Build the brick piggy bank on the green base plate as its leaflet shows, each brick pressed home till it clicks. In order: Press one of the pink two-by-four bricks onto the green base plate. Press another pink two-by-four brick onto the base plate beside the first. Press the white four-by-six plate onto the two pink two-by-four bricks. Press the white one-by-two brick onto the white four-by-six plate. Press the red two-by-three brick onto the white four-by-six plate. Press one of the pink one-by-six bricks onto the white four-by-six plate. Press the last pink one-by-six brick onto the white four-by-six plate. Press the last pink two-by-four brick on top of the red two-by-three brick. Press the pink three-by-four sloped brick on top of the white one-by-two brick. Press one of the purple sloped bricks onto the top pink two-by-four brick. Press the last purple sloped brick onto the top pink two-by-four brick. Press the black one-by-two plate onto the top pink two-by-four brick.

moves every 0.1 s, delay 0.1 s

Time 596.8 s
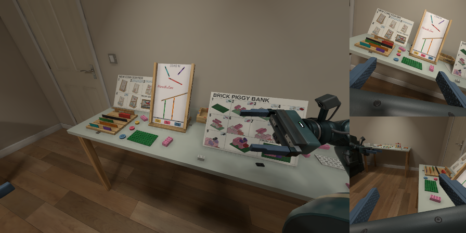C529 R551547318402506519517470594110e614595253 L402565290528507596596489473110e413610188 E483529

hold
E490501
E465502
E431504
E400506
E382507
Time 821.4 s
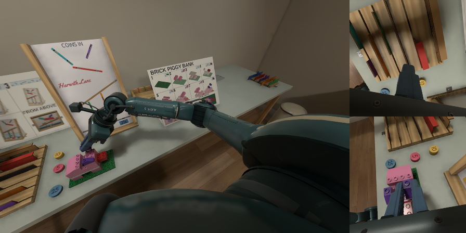C543 R418595312434568467455500589014e528573330 L346586295499600500504500600000e376552230 E470543

R500501501
hold
hold
R499502501500499499500
R498505502
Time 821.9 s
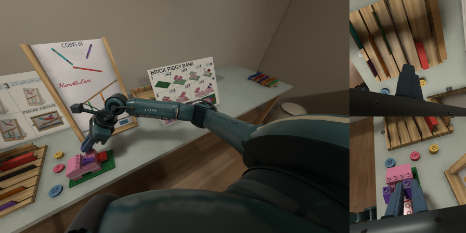C543 R418596312435568467455500589014e528573330 L346586295499600500504500600000e376552230 E470543

R498506502
R499506500
R500504500
R500503500
R500502500
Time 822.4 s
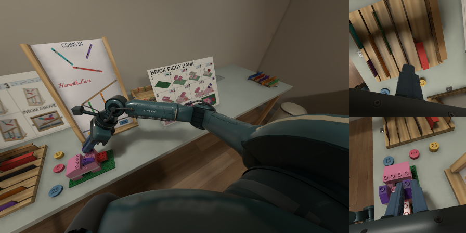C543 R418599313435569466454501589014e527574330 L346586295499600500504500600000e376552230 E470543

R500502500
hold
R500501500
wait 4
R500501500
hold
hold
R500504500501500499500
R500508500
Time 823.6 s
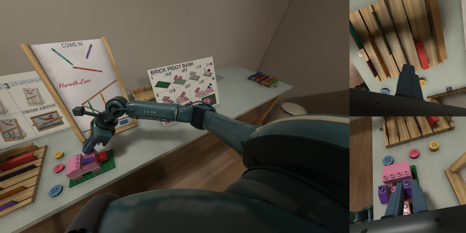C543 R418599313435568467454500589014e527575329 L346586295499600500504500600000e376552230 E470543

R501509501
R501509501500500498500
R501510501
R501509501
R500506500500500499500
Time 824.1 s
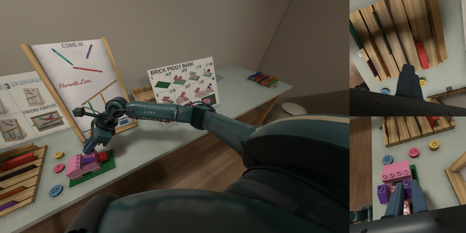C543 R417600313436569467454500589014e527575329 L346586296499600500504500600000e376553230 E470543

R500502500500500500500
hold
R500502500500500500511
hold
hold
hold
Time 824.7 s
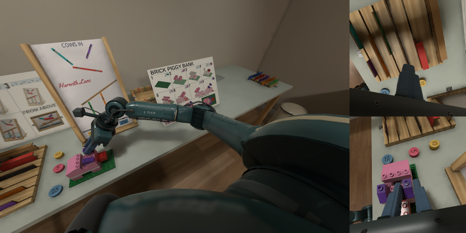C543 R418601313436569467454500589025e527575329 L346586295499600500504500600000e376552230 E470543

hold
hold
R500491500
R499484499
R496484498
R493490496500500500475
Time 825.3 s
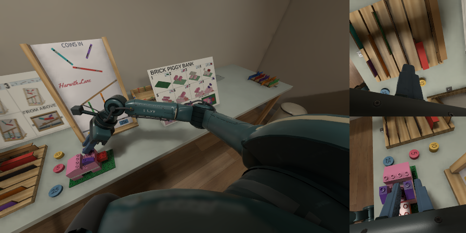C543 R417597313436569467454500589025e527573330 L346586295499600500504500600000e376552230 E470543

R494496497
hold
R500501500
R500501500
R500502500
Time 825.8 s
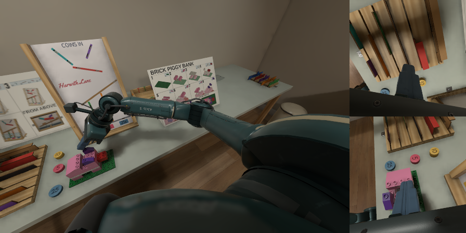C543 R415595311436569467454500589000e525572330 L346586295499600500504500600000e376552230 E470543

R500502500
R500504500
R500506501
R501507501500500499500
R502508501
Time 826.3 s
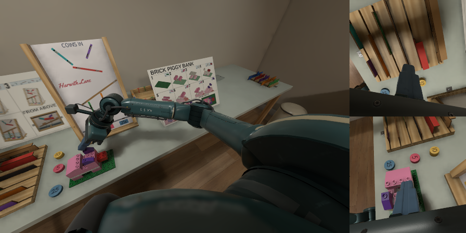C543 R415596312435569467454500589000e525573329 L346586295499600500504500600000e376553230 E470543

R502511501500500498500
R502513501
R502514501500500497500
R502513500
R501510499500500497500
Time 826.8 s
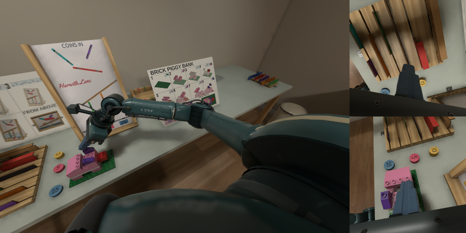C543 R415596312435568467454500589000e525573330 L346586296499600500504500600000e376553230 E470543

R500506499500500498500
R499502499500500499500
R499499499
R499497499
R500494500
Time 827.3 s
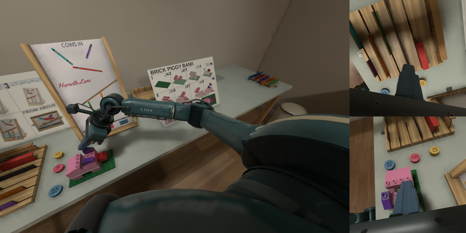C543 R415596312436569466454501589000e525573329 L346586295499600500504500600000e376552230 E470543

R500495500
hold
hold
hold
R504490502501500499500
R510480505502499498540
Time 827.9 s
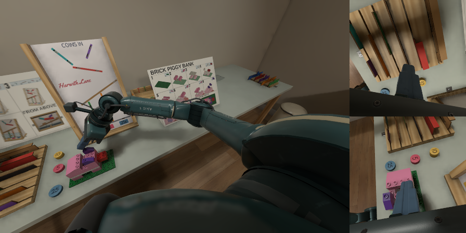C543 R415594311436569467454501589000e524572330 L346586295499600500504500600000e376552230 E470543

R524478512503498496540
R538484518503497494540
R548492522504497493534
R552498524504497492500
R553503524504497492500
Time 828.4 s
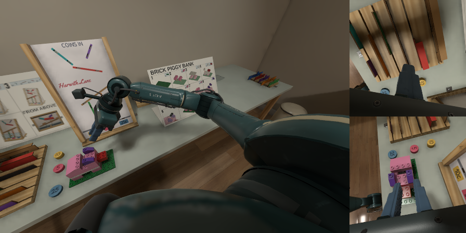C543 R430586318442575468451500587026e534565335 L346586295499600500504500600000e376552230 E470543

R552506525504496492500
R552507525505496492500
R553508525505496492500
R552508526505497493500
R552508526505497493500
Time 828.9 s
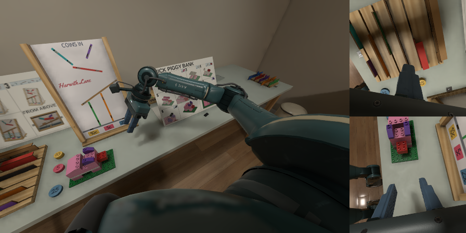C543 R458588331455585472446500584042e555561337 L346586295499600500504500600000e376552230 E470543

R551508527505497492500
R550508527505496492500
R551507528505497492500
R550507528505497493500
R550507528505497493500
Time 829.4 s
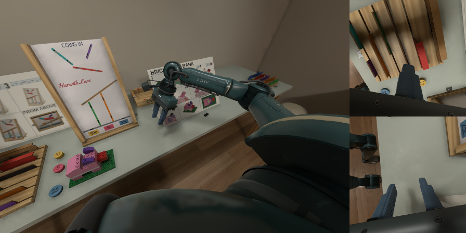C543 R486592345468592477441500581042e573557335 L346586295499600500504500600000e376552230 E470543

R550507529505497493500
R549506530505496493500
R549506531506496493500
R550507531506497493500
R550507530506497493500
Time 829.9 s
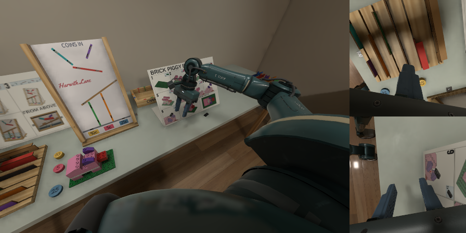C543 R512595360481597484436500577042e586554330 L346586295499600500504500600000e376552230 E470543

R549508530506497493500
R547508530506497493500
R548511531506497493500
R547513530506497493500
R538516524505497495500
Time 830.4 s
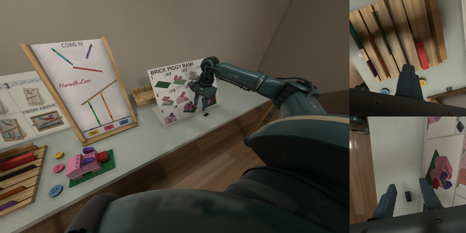C543 R539599376493600494432500573042e594551325 L346586295499600500504500600000e376552230 E470543

R527518517504498496500
R515517510503499497500
R505514503
R501511500
R500506500
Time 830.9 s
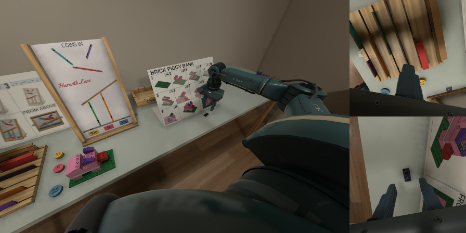C543 R551608384500600500430500571042e596552323 L346586295499600500504500600000e376552230 E470543

R499503500
hold
hold
hold
R501510499500502500471
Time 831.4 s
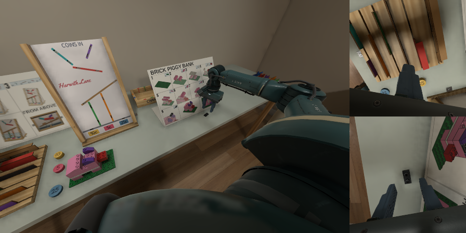C543 R551610384500600500430500571042e596553323 L346586295499600500504500600000e376552230 E470543

R501520499500504500500
R501524499500504500500e500503499
R500520499e499502500
R500512500
R500506500
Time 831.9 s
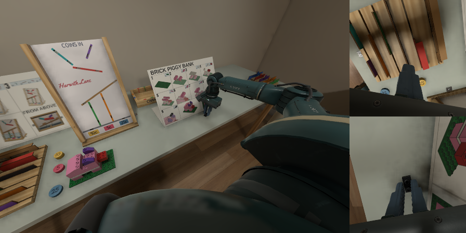C543 R552619383500600500433500575013e595554323 L346586295499600500504500600000e376553230 E470543

hold
R500504500500500500487
hold
hold
hold
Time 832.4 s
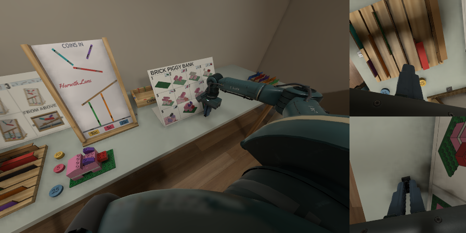C543 R552619384500600500434500575009e595555323 L346587296499600500504500600000e376553230 E470543

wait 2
R496494497500501500500
R489485494500504500500
R476479487500510500500
R463480478500515500500
R455483474500518500500
